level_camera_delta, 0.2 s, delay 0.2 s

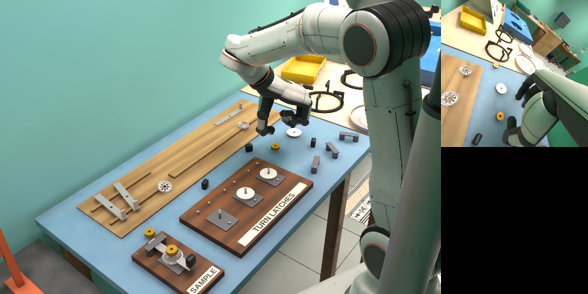R 139 674 1029, 0 100 -2, 90 1 44, 28, tips 23 32 155, 23 101 156, 9 61 106, -14 57 94, -30 55 84. Base. Camera 736, -2 57 82, 100 4 0

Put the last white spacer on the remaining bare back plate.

R538530571502496499499t500500500i500499500m500500499r500499499l500500500
